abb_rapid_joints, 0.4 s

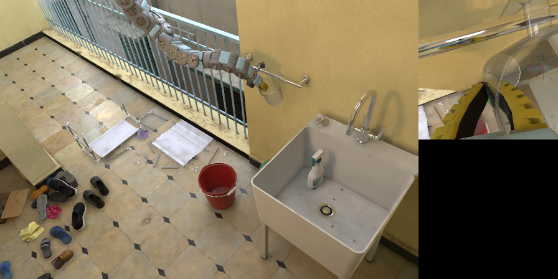R joints -41 13 19 13 53 -25 -68, 744 303 965, 24 51 -83, 97 -13 20, 1. Torso joints 424. Base. Camera 1703 -856 2145, -57 41 -71, 70 70 -15
MoveAbsJ [-40.6,13.4,19.0,13.4,53.0,-25.3,-68.1], vmax, fine, tool0;
g_MoveTo 1.1;
Set_torso [423.5];
Set_base [0.0,0.0,0.0];

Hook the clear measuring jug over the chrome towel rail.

MoveAbsJ [-37.5,13.3,17.0,12.8,55.6,-23.8,-72.1], vmax, fine, tool0;
g_MoveTo 0.0;
